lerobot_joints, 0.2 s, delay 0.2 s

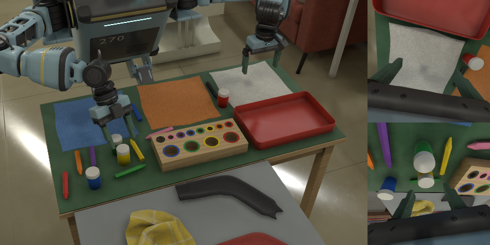R joints 136 39 -100 104 -103 67 -131, 608 -144 852, 43 15 -89, -35 94 -1, 62. L joints 142 75 -95 114 98 -98 39, 448 396 884, 0 0 -100, 0 -100 0, 110. Torso joints 278. Base. Camera 1518 -304 1731, -70 27 -67, 35 94 1
{"right_j1.pos": 135.8, "right_j2.pos": 38.9, "right_j3.pos": -99.8, "right_j4.pos": 104.1, "right_j5.pos": -102.8, "right_j6.pos": 66.6, "right_j7.pos": -131.5, "right_grip.pos": 56, "left_j1.pos": 141.7, "left_j2.pos": 75.2, "left_j3.pos": -95.2, "left_j4.pos": 114.2, "left_j5.pos": 98.5, "left_j6.pos": -98.2, "left_j7.pos": 39.5, "left_grip.pos": 100, "t1.pos": 277.8, "forward.pos": 0.0, "left.pos": 0.0, "turn_left.pos": 0.0}

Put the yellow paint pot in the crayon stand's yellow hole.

{"right_j1.pos": 135.1, "right_j2.pos": 39.0, "right_j3.pos": -100.0, "right_j4.pos": 104.0, "right_j5.pos": -103.5, "right_j6.pos": 65.9, "right_j7.pos": -131.5, "right_grip.pos": 54, "left_j1.pos": 141.7, "left_j2.pos": 75.1, "left_j3.pos": -95.2, "left_j4.pos": 114.1, "left_j5.pos": 98.5, "left_j6.pos": -98.2, "left_j7.pos": 39.5, "left_grip.pos": 100, "t1.pos": 277.8, "forward.pos": -0.1, "left.pos": -0.1, "turn_left.pos": 0.0}
